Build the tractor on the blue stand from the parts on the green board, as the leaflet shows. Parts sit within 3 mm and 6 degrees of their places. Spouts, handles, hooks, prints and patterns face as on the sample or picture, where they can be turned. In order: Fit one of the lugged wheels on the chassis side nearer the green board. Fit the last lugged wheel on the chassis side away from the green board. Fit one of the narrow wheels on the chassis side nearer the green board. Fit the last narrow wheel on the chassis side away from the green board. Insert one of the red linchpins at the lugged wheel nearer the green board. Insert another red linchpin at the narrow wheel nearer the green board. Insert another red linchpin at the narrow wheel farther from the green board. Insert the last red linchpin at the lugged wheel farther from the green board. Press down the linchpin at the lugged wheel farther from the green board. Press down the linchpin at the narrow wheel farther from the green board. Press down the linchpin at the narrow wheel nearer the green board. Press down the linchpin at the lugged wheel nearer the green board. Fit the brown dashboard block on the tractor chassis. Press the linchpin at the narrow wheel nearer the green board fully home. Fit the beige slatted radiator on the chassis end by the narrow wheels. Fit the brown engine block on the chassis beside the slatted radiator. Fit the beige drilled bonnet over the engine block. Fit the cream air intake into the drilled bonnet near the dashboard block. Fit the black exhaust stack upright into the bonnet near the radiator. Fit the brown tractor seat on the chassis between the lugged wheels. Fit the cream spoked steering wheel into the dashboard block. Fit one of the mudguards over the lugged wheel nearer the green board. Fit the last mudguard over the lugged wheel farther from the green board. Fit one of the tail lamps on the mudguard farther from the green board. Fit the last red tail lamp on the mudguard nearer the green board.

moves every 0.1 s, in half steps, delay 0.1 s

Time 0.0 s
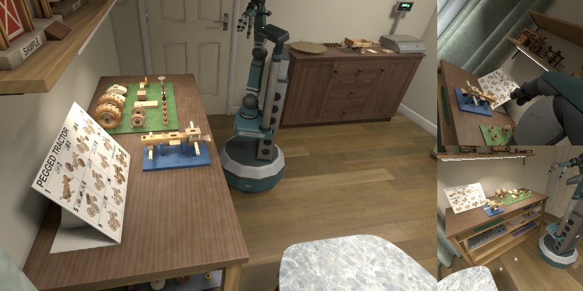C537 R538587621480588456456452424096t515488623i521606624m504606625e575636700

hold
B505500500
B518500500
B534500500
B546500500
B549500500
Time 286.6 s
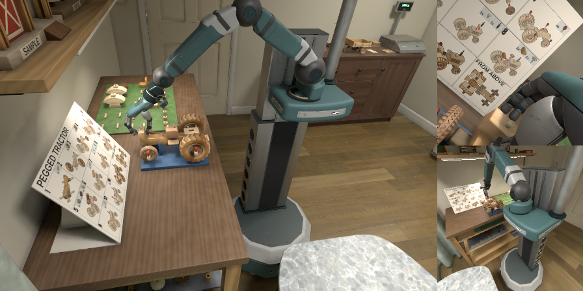C537 R430646471504600501401504483035t515521624i524572626m506571625e524539490

R500442500498502499500
R497442501496506500500
R489458503490516497500
R483480507484524496500
R480496508482528495500
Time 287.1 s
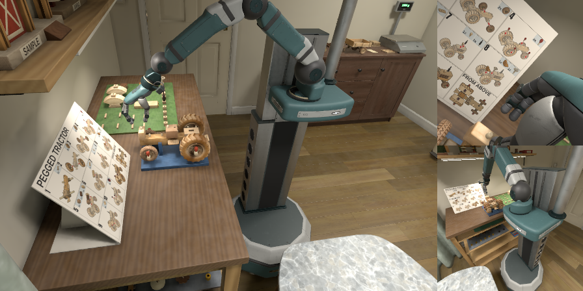C537 R428634471505600496400504491034t515522624i524572626m506571625e528533491

R483498507483528498500
R486498506486522497500
R491500504489516499500
R495502502
hold
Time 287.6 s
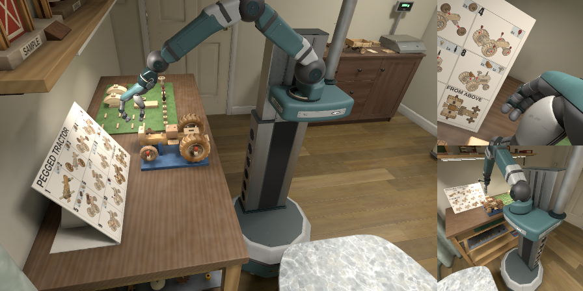C537 R425633472505598482401507511034t515522624i524572626m506571625e527535492

R500500500500500500500
hold
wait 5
B499500500
B494500500
R500498500 B487500500
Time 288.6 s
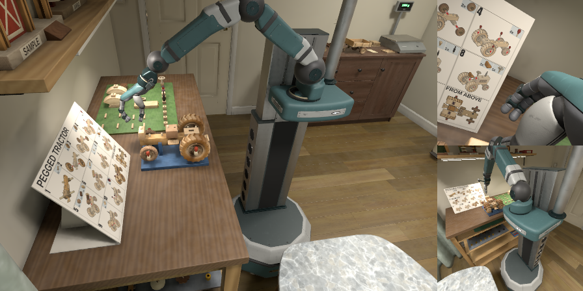C537 R424633472505598482401507511034t515522624i524572626m506571625e526535493

B478500499
B471500499
B464500499
B458500499
B452500499
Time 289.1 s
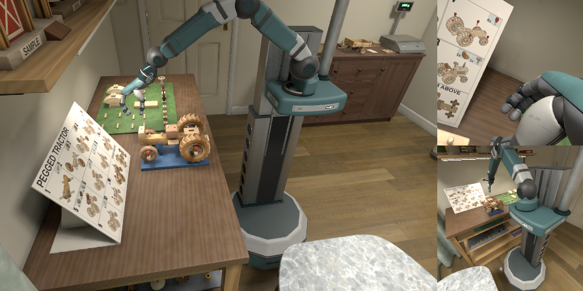C537 R422633486505598482401507511034t515522624i524572626m506571625e524535504

B446500498
B441500498
B437500498
B433500498
B431500498
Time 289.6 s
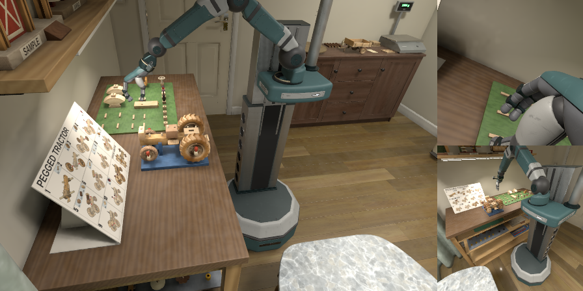C537 R415633517505598482401507511034t515522624i524572626m506571625e518535533

B428500498
B426500498
B425500498
B426500497
B426500497
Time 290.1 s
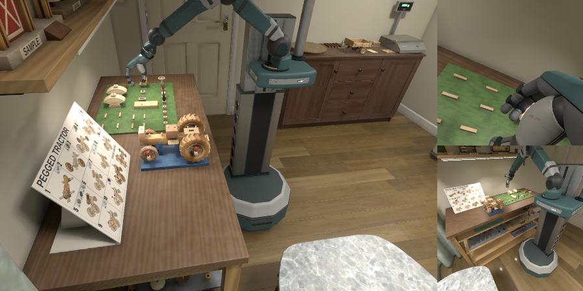C537 R408633556505598482401507512034t515522624i524572626m506571625e511535571

B427500498
B430500498
B432500498
B436500498
B440500498
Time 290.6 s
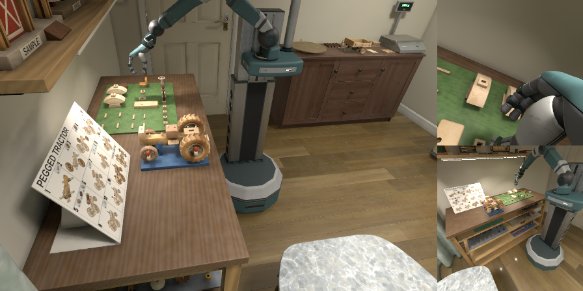C537 R401633594504598482401507513034t515522624i524572626m506571625e504535609

B446500498
B451500498
B457500499
B463500499
B470500499
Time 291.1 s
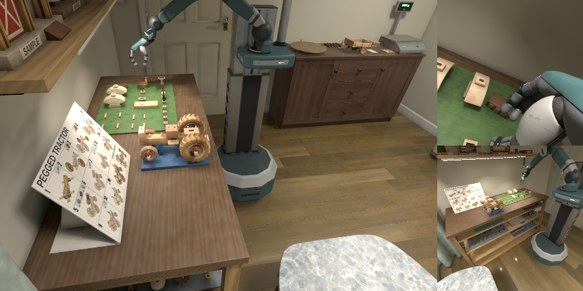C537 R396633621504598482401507513034t515522624i524572626m506571625e499535636

B477500499
B485500500
B492500500
B498500496
B500500483
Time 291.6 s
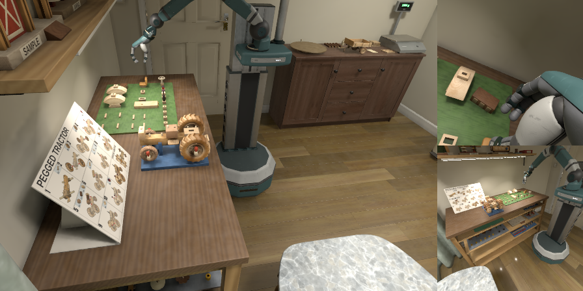C537 R395633630504598482401507514034t515522624i524572626m506571625e497535647

B501500465
R500500504 B500500448
B500500438
B500500433
R500500500 B500500433
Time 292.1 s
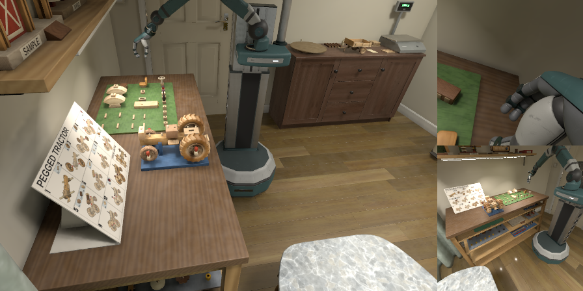C537 R391633653502598482404507527034t515522624i524572626m506571625e495535656

B500500439
B500500451
B500500465
R499500497 B500500483
R499500497
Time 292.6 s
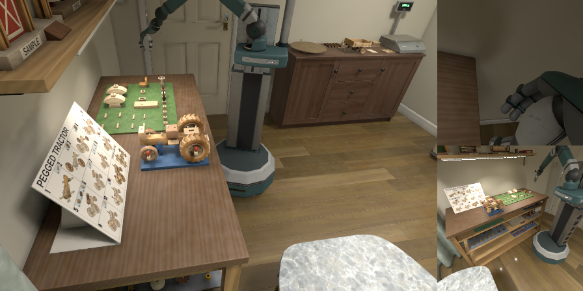C537 R391633689498598482412507546034t515522624i524572626m506571625e493535670

hold
hold
hold
R490506477500496500500t500497500i500503499m500504500
R480514449500490500500t500490500i500510499m500510500
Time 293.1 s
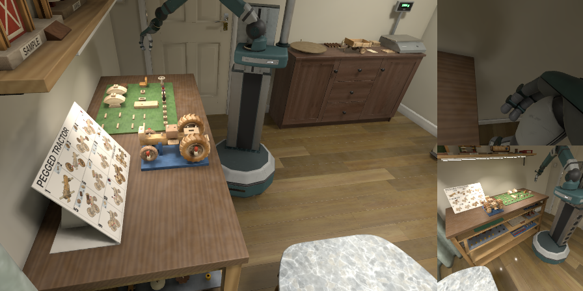C537 R391633688498598482412507546035t515522624i524572626m506571625e493536670

R468524422500486500500i500509500
R463528406500484500500
R459530397500484500500
R458530395500482500500
R458530395500482500500
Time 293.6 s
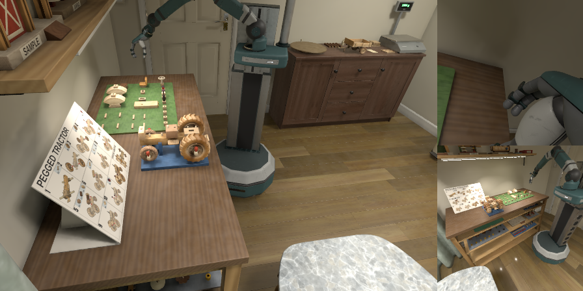C537 R382640666501598482406507534054t515512624i524581626m506581625e487542663

R459530393499484502500
R459530393499484502500
R458530395499484502500
R459532397500486500500
R463534404499486502500
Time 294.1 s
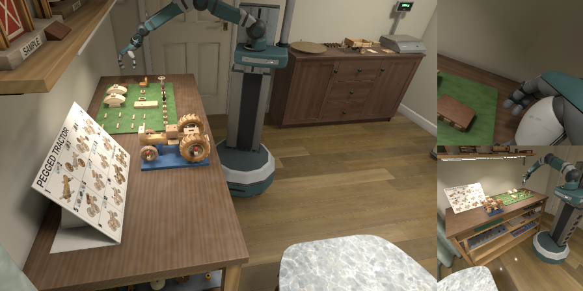C537 R371648639504598482402507519054t515512624i524581626m506581625e479556651

R468540415499488502500
R475546435499492502500
R486548461
R496542486
R501524498
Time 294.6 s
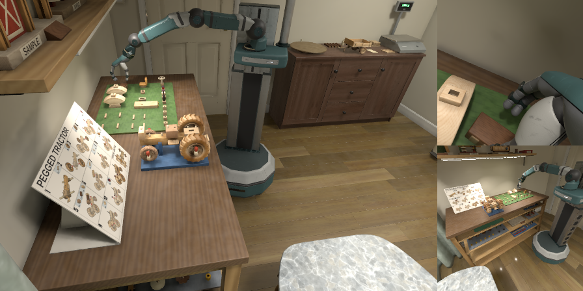C537 R365659622505598482401507512054t515512624i524581626m506581625e474576643

R500508500
hold
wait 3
R501500503
hold
hold
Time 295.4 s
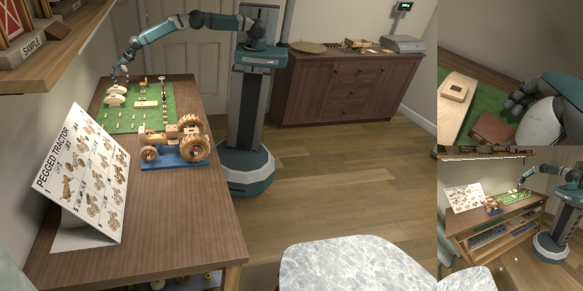C537 R365661622504598482401507512054t515512624i524581626m506581625e474578643

hold
R499514502
R499528502
R499534502
R500528500500498500500
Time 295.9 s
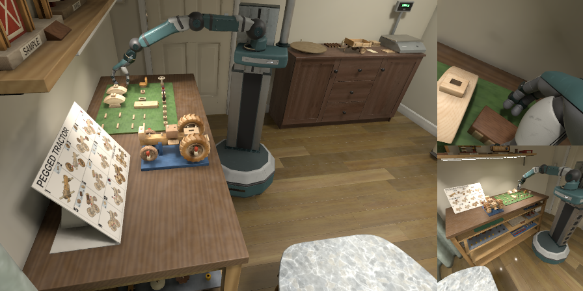C537 R365665623505598482401507512054t515512624i524581626m506581625e473581643

R502524501
R500520500500500500500
hold
R500504500
hold
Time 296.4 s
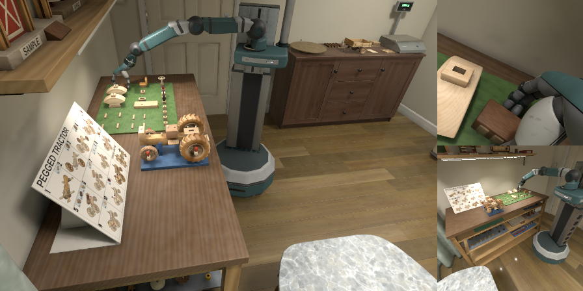C537 R364670623505598482401507511054t515512624i524581626m506581625e473586643

hold
Rt500506500i500495500m500495500
hold
Ri500495500m500495500
Rt500504500i500495500m500495500
Rt500504500i500494500m500495500
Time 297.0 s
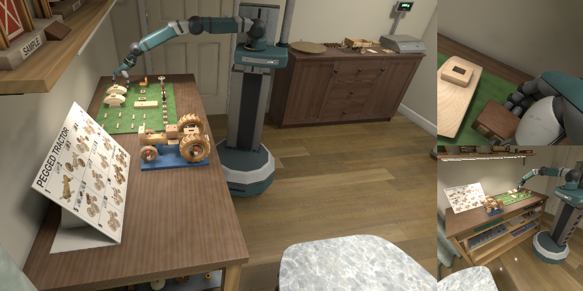C537 R365670623505598482401507512043t515518624i524576626m506576625e473586643

Ri500494500m500495500
Rt500499500i500499500m501500500
Rt500504499i500499499m500499499
Rt500509499i499497499m500498499
Rt501510499i499496499m500496499
R500496500i499495499m500495499
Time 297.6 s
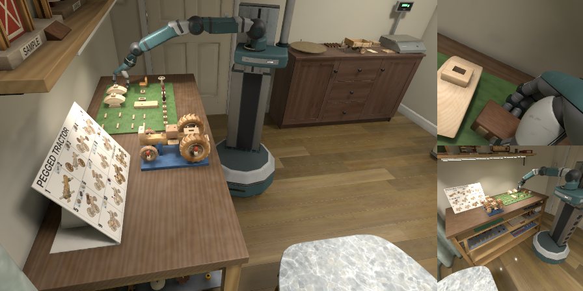C537 R365670623505598482401507512038t515520624i524572625m506573625e473586643

R500476500
R503452499
R518426500t500509498
R539414503
R567424506500498500500
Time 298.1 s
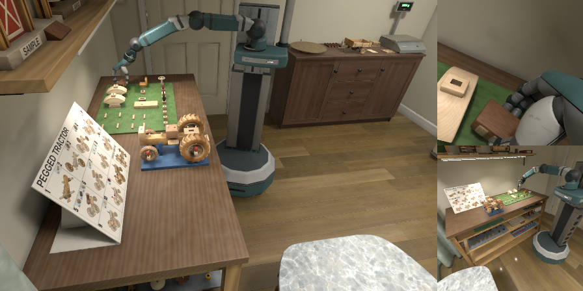C537 R366661623505598482401507512037t516520624i524572625m506572625e474576643

R592450505
R605474506501498498500
R610490506501498498500
R607502507501498498500
R601512506501498498500
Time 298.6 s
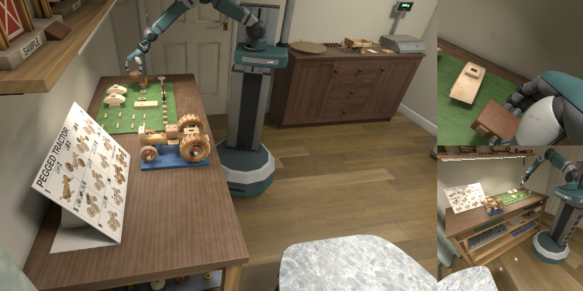C537 R389649625504598482401506510037t515520624i524572625m506573625e486544644

R584528503
R564542502
R536550501
R513554500
R503554499501500498500
